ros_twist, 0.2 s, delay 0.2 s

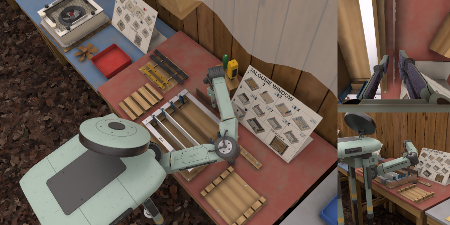R 707 75 83, 0 0 -100, 100 2 0, 24. Base. Camera 57 -599 1520, 25 47 -85, 77 -63 -12

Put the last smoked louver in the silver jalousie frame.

twist: {linear: {x: 0.001, y: 0.000, z: -0.049}, angular: {x: 0.00, y: 0.00, z: 0.00}}
gripper: {position: 0.024}
cmd_vel: {linear: {x: 0.000, y: 0.000}, angular: {z: 0.00}}
